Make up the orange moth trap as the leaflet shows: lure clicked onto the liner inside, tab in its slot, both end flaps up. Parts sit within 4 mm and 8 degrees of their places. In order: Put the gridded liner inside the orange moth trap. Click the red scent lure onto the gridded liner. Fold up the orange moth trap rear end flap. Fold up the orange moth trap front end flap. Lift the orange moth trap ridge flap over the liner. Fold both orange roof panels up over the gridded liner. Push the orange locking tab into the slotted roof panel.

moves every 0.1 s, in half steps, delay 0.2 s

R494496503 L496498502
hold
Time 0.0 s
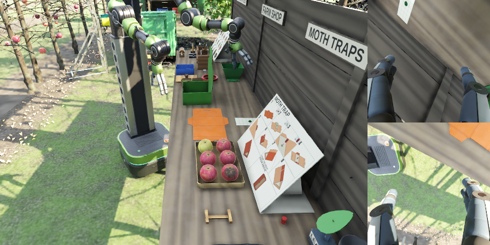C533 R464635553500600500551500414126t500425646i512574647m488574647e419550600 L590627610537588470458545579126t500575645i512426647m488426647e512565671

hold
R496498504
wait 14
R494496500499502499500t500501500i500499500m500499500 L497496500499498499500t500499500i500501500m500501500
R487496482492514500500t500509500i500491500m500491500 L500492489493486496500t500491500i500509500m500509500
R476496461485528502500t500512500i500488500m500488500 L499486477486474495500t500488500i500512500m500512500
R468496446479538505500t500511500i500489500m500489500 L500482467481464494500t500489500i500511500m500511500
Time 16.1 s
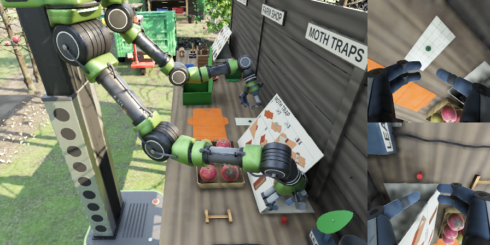C533 R576665377498599512401499488030t500476629i512523630m488523630e482619404 L588663535501600497552497415026t500522629i512479631m488479631e492617544

hold
hold
hold
hold
hold
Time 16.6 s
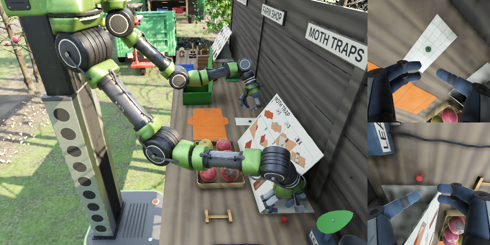C533 R576666377498599512401499488030t500476629i512523630m488523630e482621404 L588664535501600497552497415026t500522629i512479631m488479631e492618544

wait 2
L499504501
L505530507
L513562512
L516584515
L518588516500500497500
L512574511
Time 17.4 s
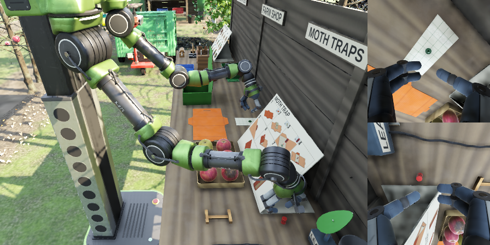C533 R576667377498599512401499488030t500476629i512523630m488523630e482621404 L589670536501600497552497415026t500522629i512479631m488479631e494617545

L505558507
L500540503
L499528501
L497520500
L497514500
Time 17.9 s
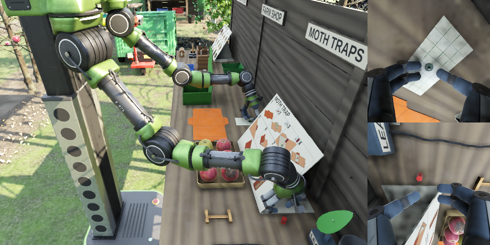C533 R577667377498599512401499488030t500476629i512523630m488523630e482621404 L592685537502600497552497415026t500522629i512479631m488479631e496614546

hold
L496512502
hold
hold
hold
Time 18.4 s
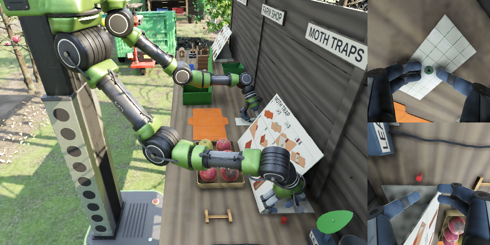C533 R576667377498599512401499488030t500476629i512523630m488523630e482621404 L592685537502600497552496415025t500522629i512479630m488479630e497613546

R514518499 Lt500496501i500504501m500504501
R527538498
R532552497 Lt500496501i500504501m500504501
R530552497499502499500 Lt500496501i500505501m500504501
R520546499 L493506502t500496501i500504501m500504501
R511538500 L492498500t500496501i500504501m500504501
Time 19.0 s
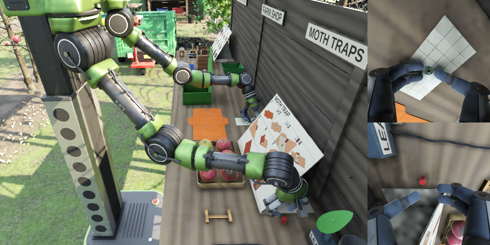C533 R580673376498599512401499488030t500476629i512523630m488523630e486617403 L592685537503600497552496415016t500517628i512484630m488484630e497613546

R504532501 L493484502t500496501i500505500m500504500
R499528501 L493466499t500496501i500505500m500505500
R497528500 L489446498t500495500i500505500m500505500
R496526502 L477438492t500495500i500505500m500505500
R497518500 L453446483t500495500i500505500m500505500
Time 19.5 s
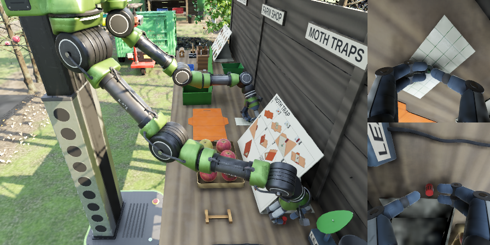C533 R583681376498599512401500489030t500476629i512523630m488523630e487616402 L592682537502600497552496415004t500511630i512491631m488490630e495615546

L428460472500498500500t500498499i500501499m500501499
L411470464t500496497i500503498m500503498
L405476461499496501500t500494496i500505498m500505498
L404478463499496501500i500505498m500505498
L404478463499496501500t500497498i500503499m500503499
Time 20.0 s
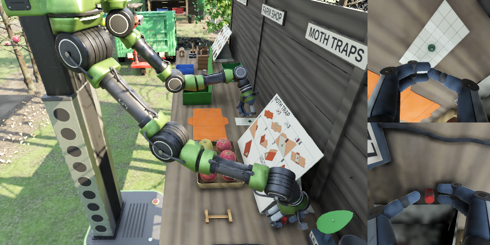C533 R583684376498599512401500489030t500476629i512523630m488523630e487616402 L580673532503600497553496415000t500505628i512495630m488495629e481627543

L404478463500496500500t500500501i500501500m500500501
L409478465501496501500i500500501
L435484476i500501500
L464492486
L487498496
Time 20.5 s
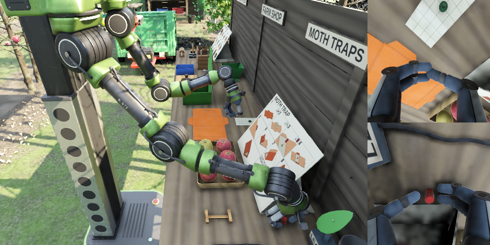C533 R583684376498599512401500489030t500476629i512523630m488523630e488616402 L561668524503600497556496417000t500505629i512496631m488496630e465635540

hold
hold
hold
hold
hold
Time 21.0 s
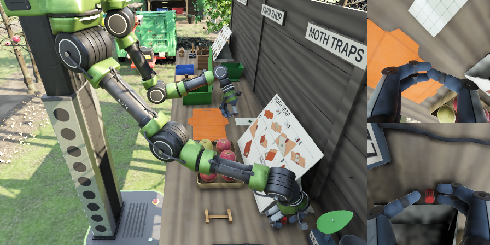C533 R583684376498599512401500489030t500476629i512523630m488523630e488616402 L558668523502600498556497417000t500505629i512496631m488496631e464636539

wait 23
Rt500505500i500496500m500496500 L532498516i500501500
L568498530499502499500t500504500i500496500m500496500
Rt500505500i500496500m500496500 L596496543499504499500t500512500i500488500m500488500
Rt500505500i500496500m500496500 L604496547t500516501i500484500m500486500
Rt500505500i500496500m500496500 L604496547500504500500m500487500
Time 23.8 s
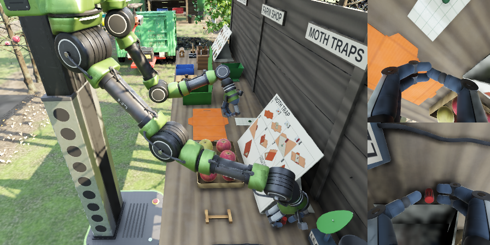C533 R583684376498599512401500489022t500480629i512519630m488519630e488616402 L567668527502600497555496417000t500509629i512492631m488492630e472632541

R496494502t500505500i500496500m500496500 L604494547500504500500t500507500i500492500
R494486500t500505500i500496500m500496500 L604494547
R492472500t500505500i500496500m500496500 L598494544500504497500
R486452501t500505500i500496500m500496500 L568496533
R475436501500498500500t500499500i500496500m500501500
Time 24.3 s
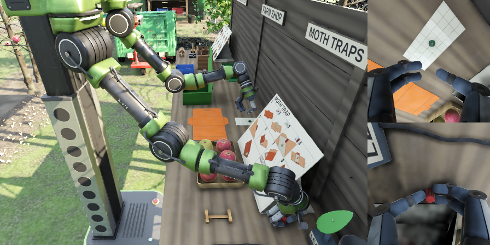C533 R583683376498599512401500489011t500487629i512514630m488515630e487616402 L587668536501600497553497415025t500522629i512479631m488479630e493617545

R449428502500490500500i500496501 L507498507
R425426504501482501500i500496500
R404432507501476501500i500495500
R394436508500472503500i500495500
R390440516500468503500t500502499i500500499m500499500
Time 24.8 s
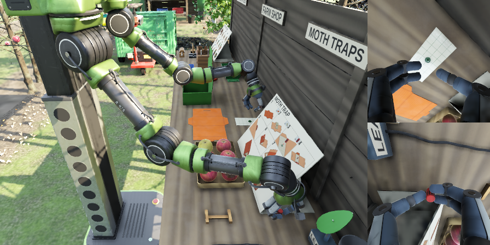C533 R574670376498599512402500483009t500486630i512509631m488515631e478623404 L594667539502600497552496415026t500522629i512479631m488479631e497614547

R391444527500466503500t500505498i500499499m500497499
R409452554500464503500t500507497i500498498m500495498
R430464585500464503500
R461478613500466503500m500494498
R482490628500468503500i500498499 L499498501
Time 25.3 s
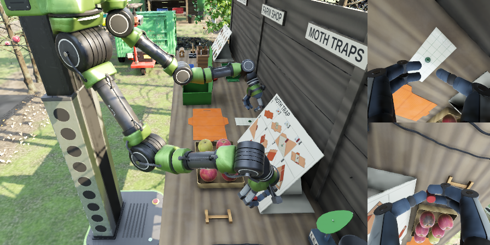C533 R553659382495599510408499461004t500489629i512506630m488515630e466632409 L594667539502600497552496415026t500522629i512479631m488479631e497613547

R497496636500470503500
R501500637500472503500i500499500m500493497
R504500637499472501500
R502500636499472501500
R502500636501474501500
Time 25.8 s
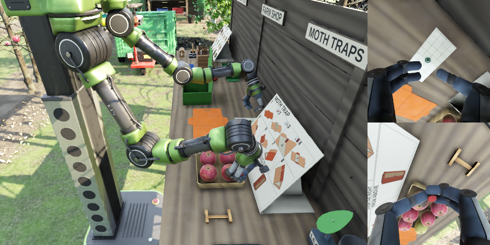C533 R550657408491599508419497441002t500490628i512503628m488515631e464634418 L594667539502600497552496415026t500522629i512479631m488479631e497613546

R502500636501474501500
R502500636501474501500
R502498636500472500500
R502498636500472500500
R502500636500472500500i500501501m500493496
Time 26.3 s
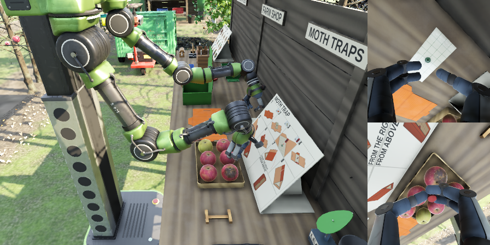C533 R551657436489599505432496427001t500490628i512503628m488514631e465634427 L594667539502600497552496415026t500522629i512479631m488479631e497613546

R502500636501474501500
R504500634501474501500
R504498634501474501500
R502500627500474500500
R501498591500482500500
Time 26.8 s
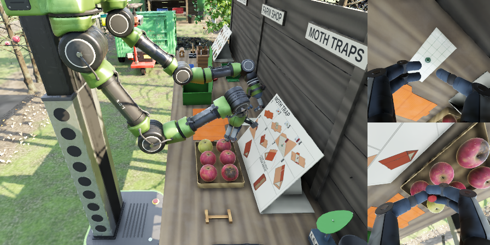C533 R552658465487599502448495415002t500490628i512504629m488514631e470632437 L594667539502600497552496415026t500522629i512479631m488479631e497613546

R499498548
hold
hold
hold
hold
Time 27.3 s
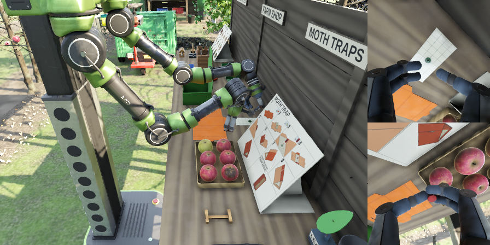C533 R552658479487599500456495410002t500490628i512504629m488514631e473630441 L594667539502600497552496415026t500522629i512479631m488479631e497613546

hold
hold
R499500499 L500498497
hold
Rt500503499i500501501m500492495
hold
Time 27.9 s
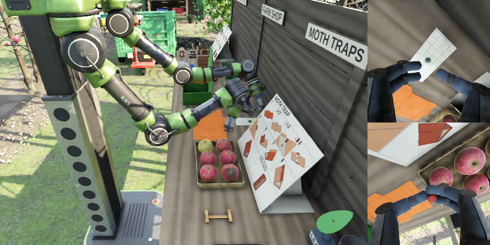C533 R552658479487599501456495410002t500490628i512504629m488514631e473630441 L594667539502600497552496415026t500522629i512479631m488479631e497613546

hold
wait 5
L491532495
L488564492
L484584491
L487576493
